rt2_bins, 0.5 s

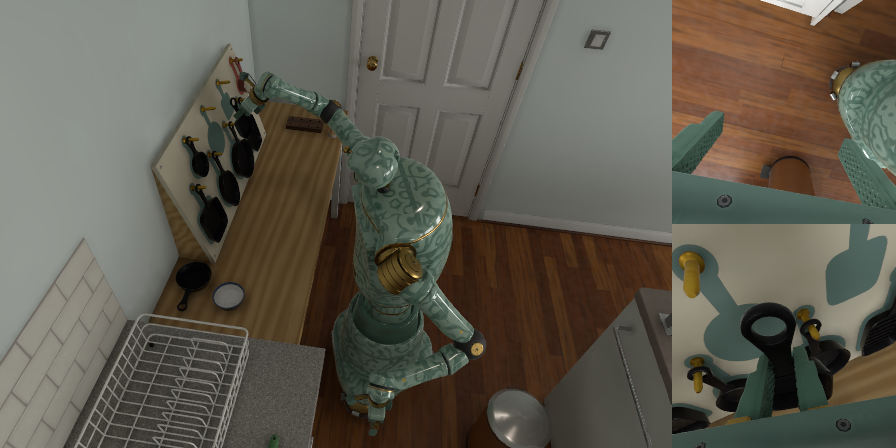R 530 -541 1167, 59 -32 -74, -48 -88 0, 19. L 159 456 696, 2 -1 -100, -24 -97 0, 110. Base. Camera 420 1010 2218, -12 -67 -73, -99 14 4

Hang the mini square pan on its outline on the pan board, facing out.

0 139 56 162 111 97 165 255 128 128 128 128 128 128 0 128 128 128
